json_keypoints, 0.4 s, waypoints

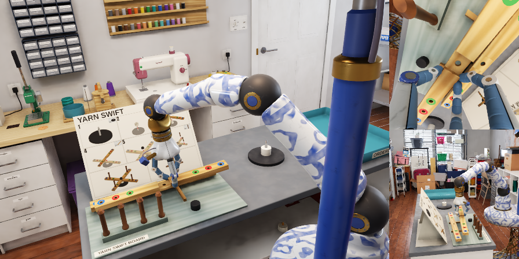R 430 395 85, -2 -7 -100, 98 20 -3, 27, tips 0 -33 146, 10 14 141, -8 13 140. Base. Camera -421 426 641, 90 -13 -42, -18 -98 -8
{"arm": {"points": [431.7, 402.9, 204.9, 406.7, 390.0, 85.9, 452.9, 399.4, 84.5], "thumb": [0.0, -32.8, 146.2], "index": [10.0, 13.6, 141.5], "middle": [-7.8, 12.8, 140.0]}, "base": [0.0, 0.0, 0.000]}

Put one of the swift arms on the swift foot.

{"arm": {"points": [475.1, 301.2, 231.5, 454.6, 294.9, 112.4, 486.3, 299.3, 111.0], "thumb": [0.0, -4.1, 134.3], "index": [1.0, -6.5, 131.6], "middle": [-3.8, -4.3, 134.4]}, "base": [-0.1, -0.1, 0.000]}
